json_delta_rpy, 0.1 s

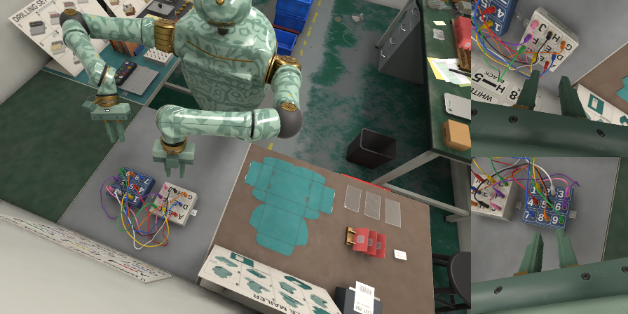R 519 -229 197, 55 25 -79, 41 -91 0, 21. L 570 33 229, 30 -1 -95, -35 93 -12, 30. Base. Camera 762 269 875, -44 -11 -89, -36 93 6

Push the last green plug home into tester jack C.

{"left": {"position": {"x": -5.1, "y": 2.6, "z": -3.2}, "rotation": {"roll": 0.8, "pitch": -2.9, "yaw": -5.6}}}
